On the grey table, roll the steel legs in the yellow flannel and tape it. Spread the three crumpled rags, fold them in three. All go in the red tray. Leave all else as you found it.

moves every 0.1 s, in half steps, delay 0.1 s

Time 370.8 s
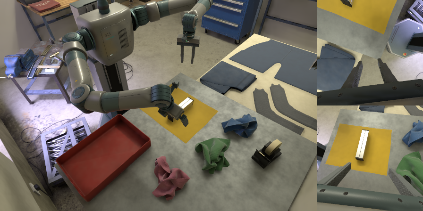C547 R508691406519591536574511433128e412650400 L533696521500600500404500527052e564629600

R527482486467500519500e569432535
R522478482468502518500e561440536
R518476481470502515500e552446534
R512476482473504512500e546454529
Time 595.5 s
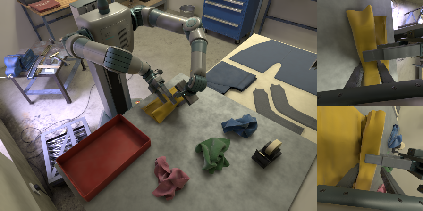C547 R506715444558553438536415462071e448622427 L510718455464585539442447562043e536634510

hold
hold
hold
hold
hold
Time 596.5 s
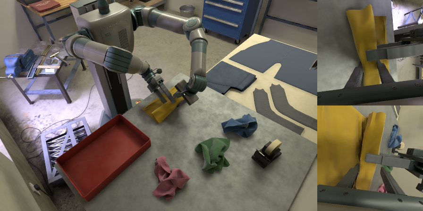C547 R504714446558553438536415462071e448621427 L510718455464585539442447562043e536634510

R460492540510500510500
R460488534517500517500
R456486526521500522494
R456484511524500524500
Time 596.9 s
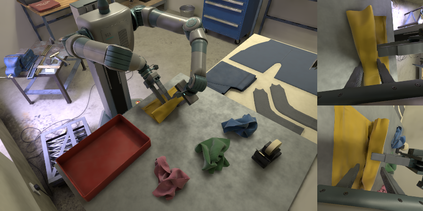C547 R498713452555560442541420456071e449620428 L510718455464585539442447562043e536634510

R451484497526500526491
R449484487527500524500
R447486486527500524495e410452449
R447486486527500524500
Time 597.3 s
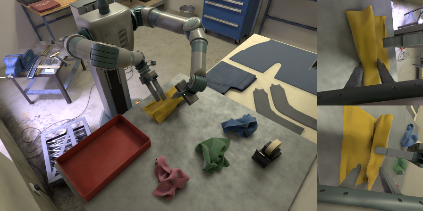C547 R490711452545575452552434446056e438612421 L510718455464585539442447562043e536634510

R447484486524500524495
R447484486526500526500
R449486487526500526494
R452490490526500526500
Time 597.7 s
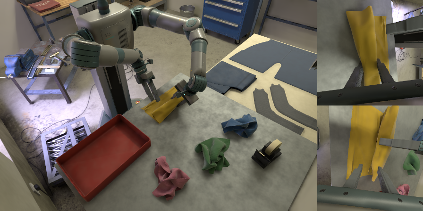C547 R480708449532588466561453436045e419603412 L510718455464585539442447562043e536634510

R453496491526500526494
R457498493527502527500e441490478
R458500495527502527495
R463500498527500524500
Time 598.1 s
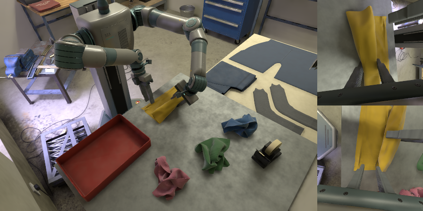C547 R473708447518596480566473430034e409601409 L510718455464585539442447562043e536634510

R467500499524500522500
R472498500517500517500
R479498501513500513500
R486498502
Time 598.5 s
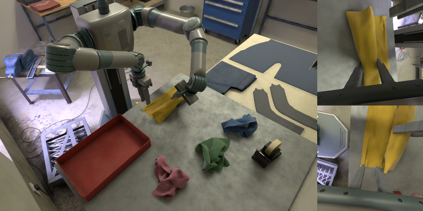C547 R468708447508599492568488428034e403603406 L510718455464585539442447562043e536634510

R493500502505500504497
R497500503502500501497
hold
hold
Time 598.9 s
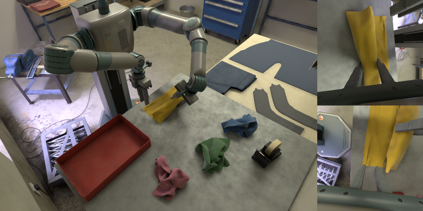C547 R467708447507600494568491428031e402603405 L510718455464585539442447562043e536634510

hold
R499498502
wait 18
L500494503496500499500
L500494503491500495500
L499494504488500490500
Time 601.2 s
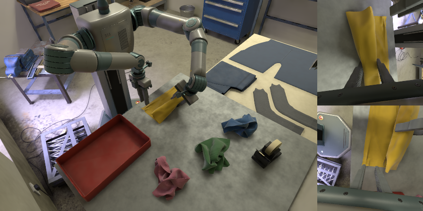C547 R467708447507600494568491428031e402603405 L510718455464585539442447562043e537634511

L499496504483500486500
L496496505481500485500
L496498505481500482500
L496498505479500481500
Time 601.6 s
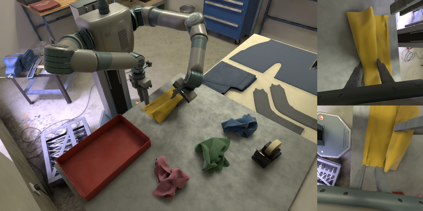C547 R467708447507600494568491428031e402603405 L510718455471590531438457566043e540629515

L496498505479500481500
L496496505479500481500
L496496505479500481500e504456521
L496496505479500481500
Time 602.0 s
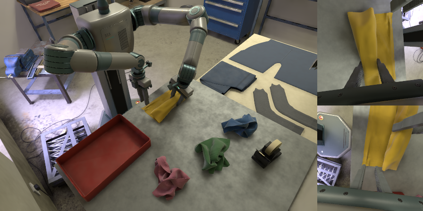C547 R467708447507600494568491428031e402603405 L510718456481596520434473570043e542622520

L496496505479500481500
L496496505480500484500
L497496503481500485500
L497496503483500486500
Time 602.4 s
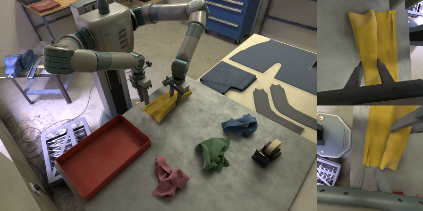C547 R467708447507600494568491428031e402603405 L509718456492599508432489573043e542615523

L497496503488500490500
L497496503492500494500
hold
hold
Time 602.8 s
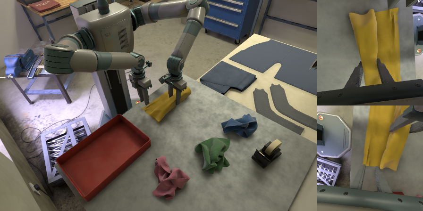C547 R467708447507600494568491428031e402603405 L509719456499600500432499573042e542611524

hold
hold
hold
L499494502
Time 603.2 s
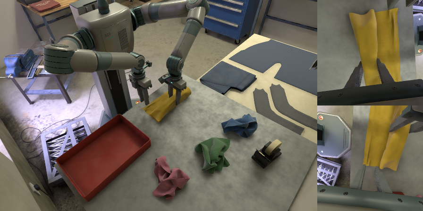C547 R467708447507600494568491428031e402603405 L509719456499600500432500573042e542610524

L502494501
hold
hold
hold
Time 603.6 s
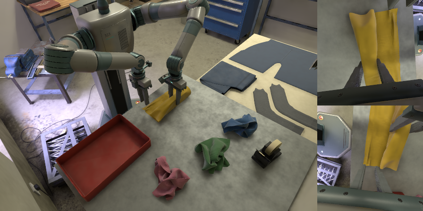C547 R467708447507600494568491428031e402603405 L509718456499600500432500573042e542610524

hold
L499496502
L499498502
L499500502
L499502502
L499502502
L499504502
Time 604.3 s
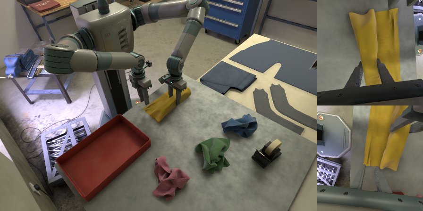C547 R467708447507600494568491428031e402603405 L509719456499600500432500573042e542611524

hold
L500504503
L500506503
L500506503
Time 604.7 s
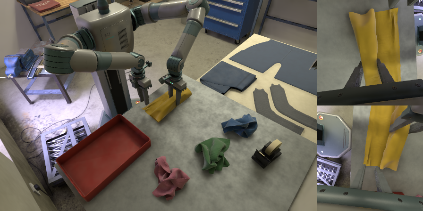C547 R467708447507600494568491428031e402603405 L509720456499600499432500573042e542611524

L499506502
L499504502
L499504502
hold
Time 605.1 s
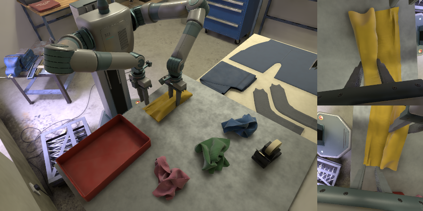C547 R467708447507600494568491428031e402603405 L509721456499600500432500573042e542612524

hold
hold
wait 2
L499498502500500497511
hold
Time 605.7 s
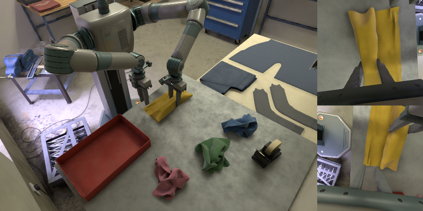C547 R467708447507600494568491428031e402603405 L509721456499600500432500573042e542612524

hold
hold
L500498503500500500513
L500496503
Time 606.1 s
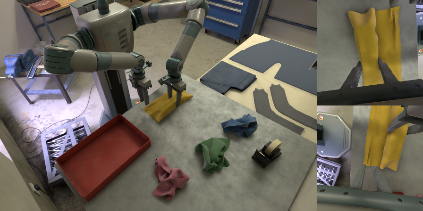C547 R467708447507600494568491428031e402603405 L509721456500600500432500573053e541612523

hold
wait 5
L499500504
hold
hold
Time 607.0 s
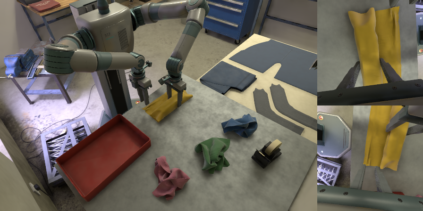C547 R467708447507600494568491428031e402603405 L509721456500600500432500573066e541612524

L499498502
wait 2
R496500502500500503500 L499486502
R494502501502500504500 L499470502
R492506501503500505500 L500448503
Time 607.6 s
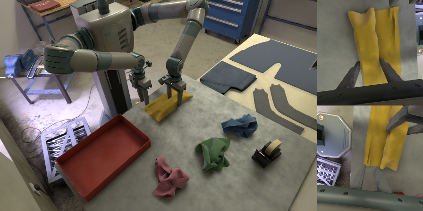C547 R467708447505600494568492428031e402604405 L509719456500600500432500573066e541611524

R489510501507500508497 L501434506500500500495
R488512503508500509500 L509438518
R489512504508500509500 L517452534500498500492e513472538
R493514505 L528470551e521478550
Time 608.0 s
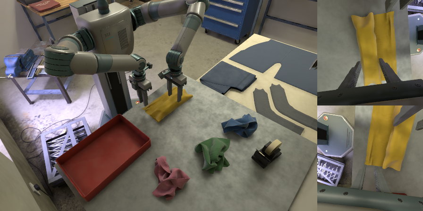C547 R465710447502600498569497427028e402605404 L510711457500600500432500573053e542607527

R498516506 L536482564502498501493e528484558
R501518508 L538490571e531490563
R504518508500500500497 L534496573502500501492
R505520509 L516504572
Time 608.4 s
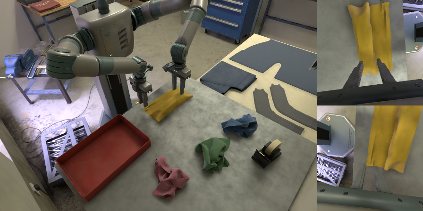C547 R465713447500600499569500427028e403607404 L516708467500600500431500572038e546603536

R507520508 L498512570500500500493
R507520508 L479520571
R507520508e520512503 L468524569501500498494
R507520508e520512503 L464530564
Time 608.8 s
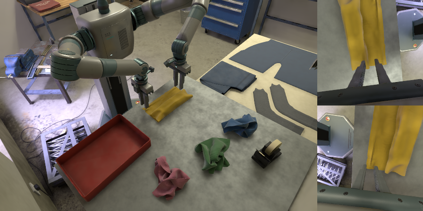C547 R466717448500600500569500427025e406610404 L516710479500600500431500572025e550602545

R507520508e520512503 L463534555
R507520508 L470544540e512532497
R505518507 L476550524e519554492
R503514505 L484546510
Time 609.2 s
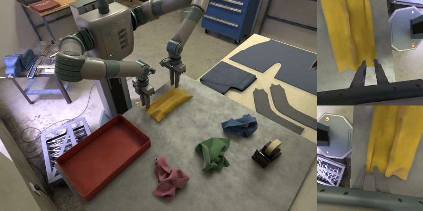C547 R468721450500600499569500427025e409612405 L510717488500600500431500573025e552605547

R502508504 L489536504
R500504503 L493520502
hold
hold
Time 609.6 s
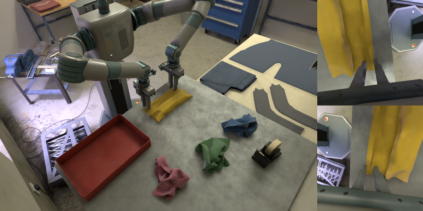C547 R468722450500600499569500427025e410613405 L509722488500600500431500572025e553610545

hold
R499500502 L499500502
R499506502 L499506502
R497514503 L497510503
R497514503
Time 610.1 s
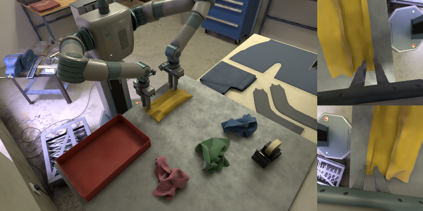C547 R468723450500600499569500427025e410613405 L509723488500600500431500573025e553610545

R499512502 L497500503
R499506502
R499506502 L499498502
L499502502
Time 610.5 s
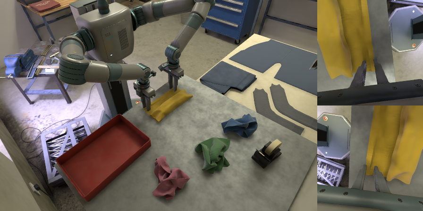C547 R468725450500600499569500427025e411615404 L509723488500600500431500573025e553611545

R499504502500500500497 L500504500500500500497
R500504500500500500497
R501502498500500500496 L501502498500500500495
hold
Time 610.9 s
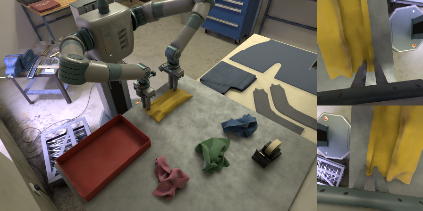C547 R468725450500600500569500427018e411615404 L509724488500600500431500573018e553611545

R501502498500500500496 L501500498500500500497
R501502498 L501500498
R503502497500500500496 L503502497500500500496
hold
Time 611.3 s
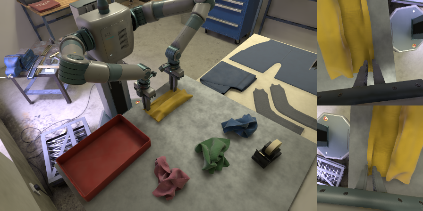C547 R469725450500600500569500427011e411615404 L509724488500600500431500573011e553612545

R503502497500500500497 L503500497500500500497
L503500497
R503504497498500499497 L503502497500500500497
hold
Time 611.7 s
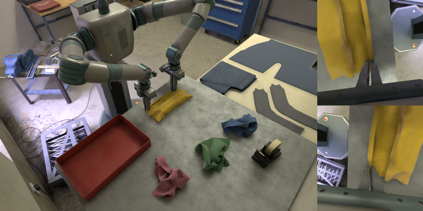C547 R469725449499600500569500427002e411615404 L510725487500600500431500573002e553612544

R503502497 L503502500
R503502497 L504502498
hold
R501504498
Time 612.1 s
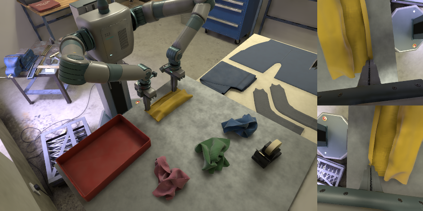C547 R470725449500600499569500427002e411615404 L510725487500600500431499573002e554612544

hold
R500502500 L500504500
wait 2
R500498500 L500498500
R501492498 L501492498498500499500
R503482497 L504482498
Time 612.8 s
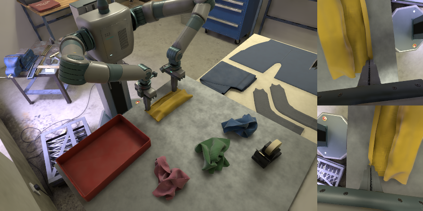C547 R470725448500600499569500427002e411615404 L511725486500600501431499573002e554612544

R503472497502500501500 L504472498
R504468495503500503500 L505468497502500501500
R504468495506500505500 L504468495505500504500
R506470492506500505500 L506470492506500505500
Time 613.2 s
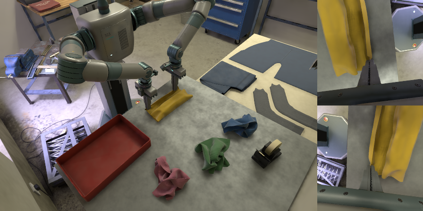C547 R471721448499600500569501427002e410614404 L511721486499600500431499573002e553610546

R509470492507500508500 L509472492507500508500
R510472490508500509500 L510474490508500509500
R510474490511500512500 L510474490511500512500
R512476489513500513500 L512476489513500513500
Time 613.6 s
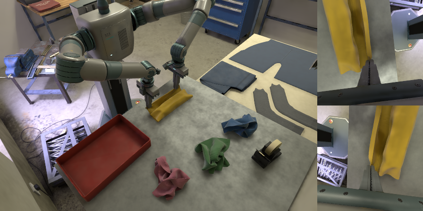C547 R472716446495600505568507427002e409613404 L513716484495600505431493572002e554610547

R512478489513500513500 L512478489514500514500
R513480487514500514500 L513480487514500514500e497512482
R513482487514500514500e520514503 L513482487514500514500
R514484486516500515500 L514484486514500514500
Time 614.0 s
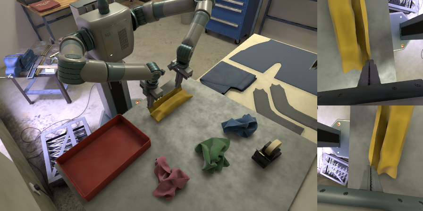C547 R475712443486598514567520429002e411615404 L516712481486598514433480571002e553612545

R514486486516500515500 L514486486516500515500
R517488485517500517500 L514486486517500517500
R516488487517500517500 L514488486517500517500
R516490487517500517500 L514488486517500517500
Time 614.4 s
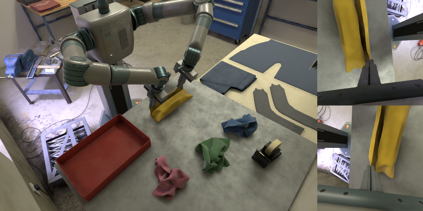C547 R477711441478595523565532431002e414617405 L518711479478595522435469569002e553614542

R513490487517500517500 L514492486517500517500
R513494487517500517500 L513494487519500518500
R513496487519500518500 L513496487519500518500
R513498487518500519500 L513498487519500518500
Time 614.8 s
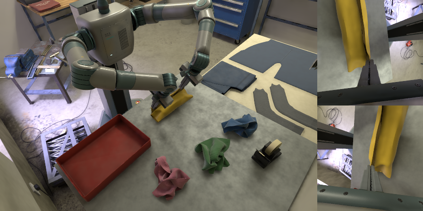C547 R480709438469589533561545435002e419622406 L521709476469589532438455565002e552620536

R514500488518500519500 L513500487519500518500
R516502487519500518500 L513502487519502518500
R513504487517500517500 L513506487517500517500
R513508487516500515500 L513508487514500514500
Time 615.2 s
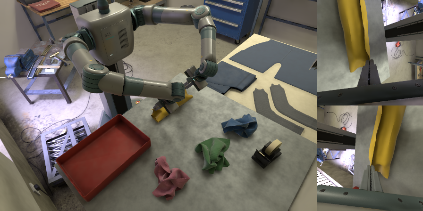C547 R483709436460581542556558441002e426629408 L523710474460582542444442559002e549627528

R510510490511500512500 L510510490512500510500
R508510493508500509500 L508510493509500508500
R504506495 L504506495506500505500
R501504498503500503500 L501504498
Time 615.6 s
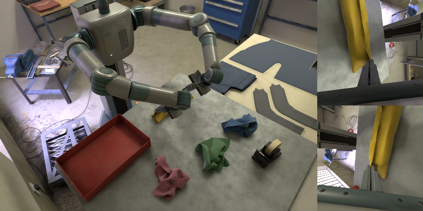C547 R485711434455575548551566445002e434637412 L525712472455575548448434554002e545635521

hold
hold
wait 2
L499498502500502500500
R500498500 L500498500
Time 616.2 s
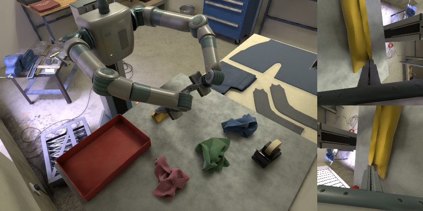C547 R485712434454574549551567446002e434638412 L525712472454575548448434554002e545636520

R501496498 L501498498
R503496497 L504498498
R503496497 L504496498
R503498497 L504496498
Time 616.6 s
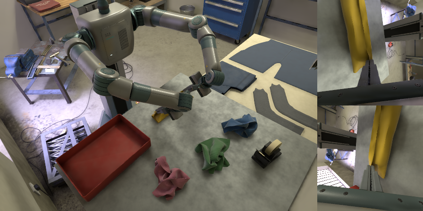C547 R485712433454574549551567446002e435638413 L526712471455575549449433554002e544636519

R501498498
R501498498 L501498498
R501498498
L500498500502502501500
